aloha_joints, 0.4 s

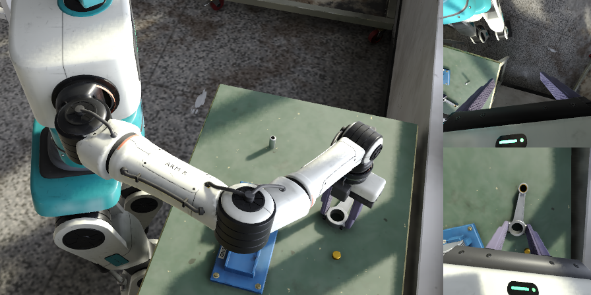R joints 92 46 -105 83 -87 77 -8, 527 -296 19, 0 0 -100, 69 -72 0, 50. L joints -19 133 40 115 -48 85 -135, 358 257 274, 0 0 -100, 0 100 0, 128. Torso joints 369. Base. Camera 174 -863 1082, 10 59 -80, 99 -17 0
[-0.334, 2.317, 0.703, 2.007, -0.839, 1.479, -2.350, 1.00, 1.598, 0.808, -1.824, 1.444, -1.522, 1.341, -0.139, 0.39, 0.369, 0.000, 0.000, 0.000]

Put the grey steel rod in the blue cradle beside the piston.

[-0.333, 2.316, 0.703, 2.008, -0.839, 1.480, -2.349, 1.00, 1.621, 0.828, -1.817, 1.475, -1.516, 1.365, -0.137, 0.27, 0.369, 0.000, 0.000, 0.000]
